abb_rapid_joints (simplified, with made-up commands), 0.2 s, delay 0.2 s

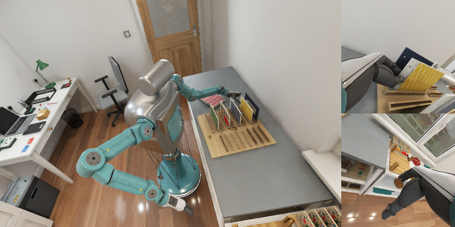R joints 29 120 -63 130 44 -14 61, 323 -467 163, 0 0 -100, 100 0 0, 96, tips 15 -12 123, 21 106 124, 4 106 125. L joints 14 29 31 60 101 -58 -11, 513 481 80, 53 -80 -26, -84 -55 -1, 0, tips 16 -41 124, 21 -52 125, 5 -53 125. Torso joints 328. Base. Camera 549 -661 1076, -40 61 -68, 91 37 -20
T_ROB_R: MoveAbsJ [29.4,120.5,-62.9,130.1,43.9,-13.9,60.6], v10, fine, tool0;
T_ROB_R: g_MoveTo 96.0;
T_ROB_R: Set_thumb [15.0,-12.0,123.1];
T_ROB_R: Set_index [21.2,105.6,124.3];
T_ROB_R: Set_middle [4.0,106.3,125.3];
T_ROB_L: MoveAbsJ [13.6,29.4,30.9,59.8,101.5,-57.6,-10.8], v10, fine, tool0;
T_ROB_L: g_MoveTo 0.0;
T_ROB_L: Set_thumb [15.7,-40.9,123.6];
T_ROB_L: Set_index [20.9,-52.0,125.0];
T_ROB_L: Set_middle [5.1,-52.6,125.2];
Set_torso [328.4];
Set_base [0.0,0.0,0.0];

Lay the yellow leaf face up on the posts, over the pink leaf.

T_ROB_L: MoveAbsJ [13.0,29.6,30.9,61.4,101.2,-57.3,-9.2], v40, fine, tool0;
T_ROB_L: g_MoveTo 0.4;
T_ROB_L: Set_thumb [21.2,-77.6,101.4];
T_ROB_L: Set_index [18.2,-25.1,110.0];
T_ROB_L: Set_middle [4.7,-37.6,117.2];
Set_base [0.1,-0.1,0.0];
